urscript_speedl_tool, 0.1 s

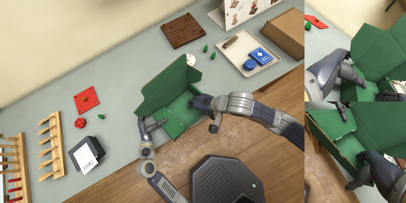R 118 660 185, 11 99 -6, -80 13 58, 96, tips 15 -12 123, 21 106 124, 4 107 125, -13 107 122, -28 104 102. L -96 612 176, 59 21 78, 79 5 -61, 96, tips 19 11 123, 21 -104 125, 4 -106 125, -13 -107 122, -28 -103 103. Base. Camera 1484, -17 92 35, 98 18 0

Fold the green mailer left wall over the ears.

speedl(in_tool([-0.002, 0.003, 0.001, 0.00, 0.00, 0.00]), a=5) # right
rq_move(20) # right
set_thumb([0.000, 0.000, 0.000]) # right
set_index([0.000, 0.000, 0.000]) # right
set_middle([0.000, 0.000, 0.000]) # right
set_ring([0.000, 0.000, 0.000]) # right
set_little([0.000, 0.000, 0.000]) # right
speedl(in_tool([0.000, 0.000, 0.000, 0.00, 0.00, 0.00]), a=5) # left
rq_move(0) # left
set_thumb([0.015, 0.010, -0.008]) # left
set_index([0.000, 0.000, 0.000]) # left
set_middle([0.000, 0.000, 0.000]) # left
set_ring([0.000, 0.000, 0.000]) # left
set_little([0.000, 0.000, 0.000]) # left
set_base([0.000, 0.000, 0.00])
